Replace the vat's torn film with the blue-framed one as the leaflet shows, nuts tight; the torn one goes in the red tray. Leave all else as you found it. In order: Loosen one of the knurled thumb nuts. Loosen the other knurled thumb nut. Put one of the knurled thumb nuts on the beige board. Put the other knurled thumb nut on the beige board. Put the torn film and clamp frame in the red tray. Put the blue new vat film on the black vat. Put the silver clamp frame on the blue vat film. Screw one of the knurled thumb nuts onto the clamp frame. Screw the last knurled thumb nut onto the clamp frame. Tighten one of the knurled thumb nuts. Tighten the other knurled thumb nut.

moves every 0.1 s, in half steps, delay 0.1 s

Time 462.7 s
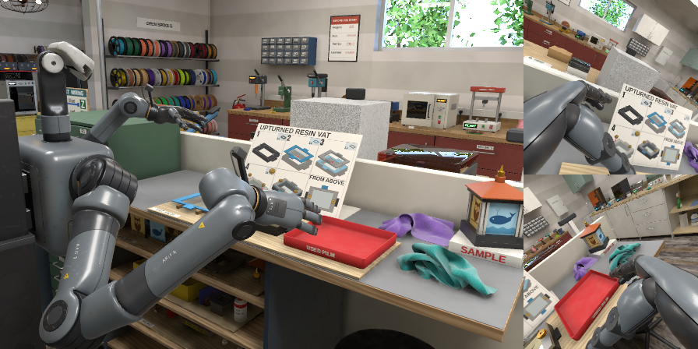C514 R511576476513546588598509481096t517487622i529606624m506607625r482607621e416612421 L437551629583544466460506409096t517513622i529394624m506393625r482393621e322593623

hold
R500496500 L500496500
R500488500e500488500 L500488500e500488500
R500476500e498476501 L500476500e499476498
R500466500e498466501 L500466500e499466498
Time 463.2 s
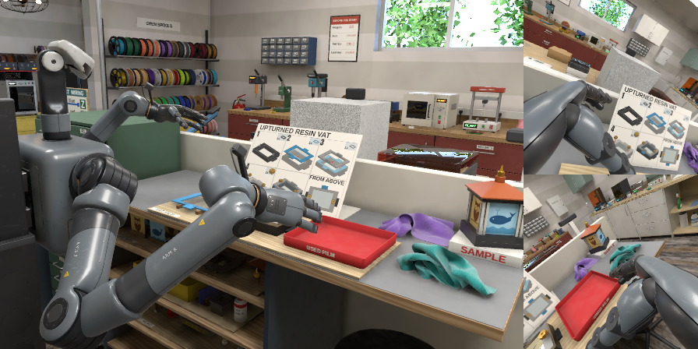C514 R511574476513546588598509481096t517487622i529606624m506607625r482607621e416611421 L437549629583544466460506409096t517513622i529394624m506393625r482393621e322592624

R500458500e502460499 L498458501e500460500
R500448500e504454495 L500448500e502452503
R500450500e502454496 L500450500e502452503
R499456498e502456499 L500456500e501456502
